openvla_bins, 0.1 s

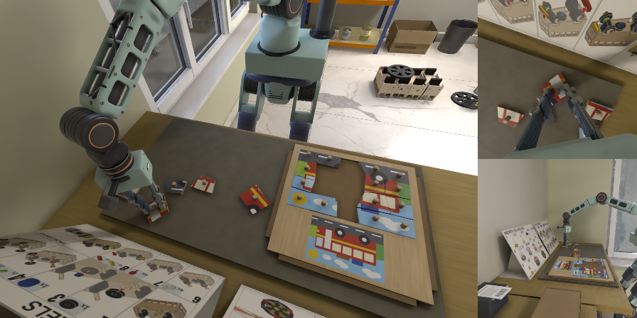R -233 124 602, 8 62 78, -97 24 -9, 31. Base. Camera 576, -7 -62 -78

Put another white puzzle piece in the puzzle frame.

128 128 128 128 128 128 0 128 128 128
